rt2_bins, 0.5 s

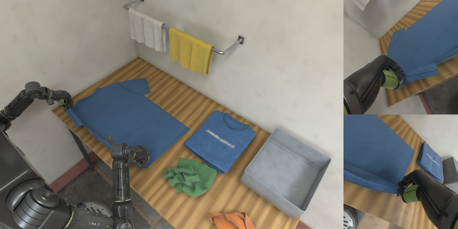R 451 -175 886, -13 1 -99, 99 0 -13, 0, tips 16 47 121, 21 60 126, 4 56 124, -12 53 122, -28 55 109. L 398 321 954, -3 -1 -100, -100 -1 3, 0, tips 17 -46 121, 19 -60 125, 5 -57 124, -12 -53 122, -27 -56 109. Base. Camera 138 -687 1924, 48 43 -76, 67 -74 0

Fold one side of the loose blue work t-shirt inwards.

0 146 127 143 128 146 128 255 128 128 128 128 128 128 128 128 128 128 128 128 128 128 128 169 127 159 129 135 128 255 128 128 128 128 128 128 128 128 128 128 128 128 128 128 128 128 128 128
